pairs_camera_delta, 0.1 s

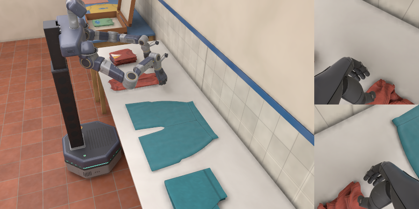R 29 -201 2136, -17 28 94, 63 76 -12, 40, tips 15 20 124, 21 74 125, 4 74 125, -13 74 122, -28 76 109. L -38 -323 2294, 20 98 7, -13 10 -99, 40, tips 15 -19 125, 21 -74 126, 4 -74 125, -13 -75 122, -28 -77 109. Base. Camera 1226, 1 -79 -62

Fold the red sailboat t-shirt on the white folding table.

R: position x=-1 y=+1 z=+4 rotation rx=-1.5 ry=+1.2 rz=+6.5 grip=+1 thumb thumb_x=+0 thumb_y=+1 thumb_z=+0 index index_x=+0 index_y=+0 index_z=+0 middle middle_x=+0 middle_y=+1 middle_z=+0 ring ring_x=+0 ring_y=+0 ring_z=+0 little little_x=+0 little_y=+0 little_z=+0 | L: position x=+1 y=+4 z=-2 rotation rx=-1.6 ry=-6.3 rz=-0.2 grip=+1 thumb thumb_x=+0 thumb_y=+0 thumb_z=+0 index index_x=+0 index_y=-1 index_z=+0 middle middle_x=+0 middle_y=-1 middle_z=+0 ring ring_x=+0 ring_y=+0 ring_z=+0 little little_x=+0 little_y=-1 little_z=+0 | base forward=+0 left=+0 turn_left=+0.0
